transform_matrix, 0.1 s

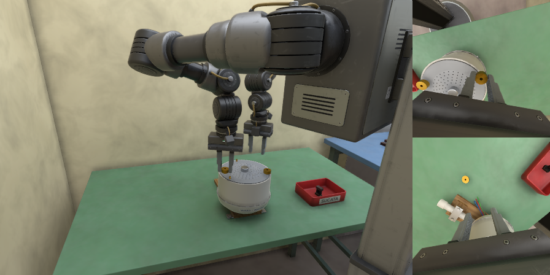R 415 -95 178, -1 0 -100, -91 -42 1, 42. L 340 158 206, 0 0 -100, 76 65 0, 25. Base. Camera -210 676 596, 73 -58 -35, -62 -78 0
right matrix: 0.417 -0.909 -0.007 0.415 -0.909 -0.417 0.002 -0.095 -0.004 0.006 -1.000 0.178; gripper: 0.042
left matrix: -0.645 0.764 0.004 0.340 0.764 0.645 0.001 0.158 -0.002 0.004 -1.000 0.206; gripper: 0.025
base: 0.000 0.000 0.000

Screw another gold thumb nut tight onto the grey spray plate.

right matrix: 0.583 -0.813 0.001 0.448 -0.813 -0.583 0.002 -0.119 -0.001 -0.002 -1.000 0.133
left matrix: -0.642 0.767 -0.001 0.336 0.767 0.642 -0.001 0.140 0.000 -0.001 -1.000 0.204; gripper: 0.000
